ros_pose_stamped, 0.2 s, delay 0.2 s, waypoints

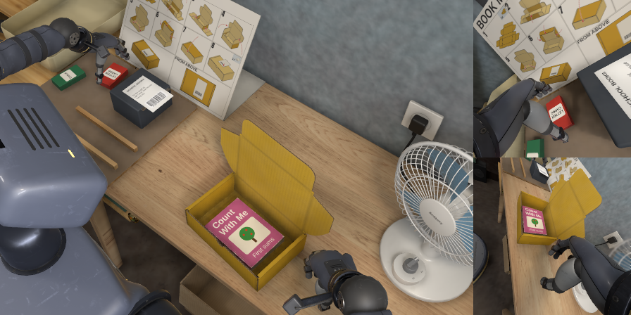R 390 -251 144, 0 0 -100, 64 77 0, 50, tips 15 14 124, 23 80 125, 7 79 125, -10 40 66, -21 39 59. L 594 574 61, 2 0 -100, -99 -14 -2, 96, tips 15 9 124, 21 -103 125, 4 -104 125, -13 -104 122, -28 -102 104. Base. Camera -30 -393 1116, 46 38 -80, 64 -77 1
right_pose: {position: {x: 0.3897, y: -0.2507, z: 0.1442}, orientation: {x: -0.342, y: -0.940, z: 0.000, w: 0.002}}
right_gripper: {position: 0.0504}
right_thumb: {thumb_x: 0.0153, thumb_y: 0.0140, thumb_z: 0.1245}
right_index: {index_x: 0.0233, index_y: 0.0796, index_z: 0.1253}
right_middle: {middle_x: 0.0065, middle_y: 0.0792, middle_z: 0.1250}
right_ring: {ring_x: -0.0098, ring_y: 0.0404, ring_z: 0.0664}
right_little: {little_x: -0.0210, little_y: 0.0393, little_z: 0.0593}
left_pose: {position: {x: 0.5943, y: 0.5743, z: 0.0609}, orientation: {x: -0.754, y: 0.657, z: -0.007, w: 0.007}}
left_gripper: {position: 0.0960}
left_thumb: {thumb_x: 0.0151, thumb_y: 0.0094, thumb_z: 0.1238}
left_index: {index_x: 0.0210, index_y: -0.1031, index_z: 0.1248}
left_middle: {middle_x: 0.0037, middle_y: -0.1039, middle_z: 0.1250}
left_ring: {ring_x: -0.0129, ring_y: -0.1039, ring_z: 0.1217}
left_little: {little_x: -0.0282, little_y: -0.1017, little_z: 0.1038}
base: {forward: 0.0000, left: 0.0000, turn_left: 0.000}

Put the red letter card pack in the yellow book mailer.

right_pose: {position: {x: 0.3902, y: -0.2507, z: 0.1443}, orientation: {x: -0.336, y: -0.942, z: 0.000, w: -0.001}}
right_gripper: {position: 0.0508}
right_thumb: {thumb_x: 0.0153, thumb_y: 0.0135, thumb_z: 0.1242}
right_index: {index_x: 0.0233, index_y: 0.0796, index_z: 0.1260}
right_middle: {middle_x: 0.0066, middle_y: 0.0790, middle_z: 0.1259}
right_ring: {ring_x: -0.0098, ring_y: 0.0405, ring_z: 0.0663}
right_little: {little_x: -0.0217, little_y: 0.0392, little_z: 0.0594}
left_pose: {position: {x: 0.5953, y: 0.5743, z: 0.0274}, orientation: {x: -0.753, y: 0.658, z: -0.007, w: 0.008}}
left_thumb: {thumb_x: 0.0150, thumb_y: 0.0098, thumb_z: 0.1231}
left_index: {index_x: 0.0208, index_y: -0.1039, index_z: 0.1250}
left_middle: {middle_x: 0.0037, middle_y: -0.1037, middle_z: 0.1250}
left_ring: {ring_x: -0.0130, ring_y: -0.1037, ring_z: 0.1218}
left_little: {little_x: -0.0284, little_y: -0.1028, little_z: 0.1036}
base: {forward: 0.0000, left: 0.0000, turn_left: 0.001}
